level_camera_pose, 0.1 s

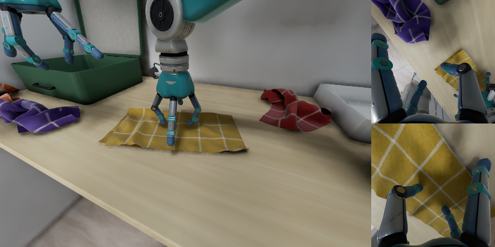R -23 189 293, 0 100 0, 100 0 -7, 56, tips 0 -35 123, 93 0 111, 0 35 123, -96 0 108. L -263 44 297, 0 100 0, 10 0 100, 43, tips 0 29 123, 96 0 108, 0 -28 124, -95 0 110. Base. Head 6 34. Camera 1015, 0 56 83, 100 0 0
R494547323500600500600500493056t500500500i500500500m500500500r500500500 L434511324500600500510500600043t500500500i500500500m500500500r500500500 B500500500 E500500

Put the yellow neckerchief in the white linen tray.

R494550323500600500600500493056i503500497 L434511324500600500510500600044i500500501r499500499
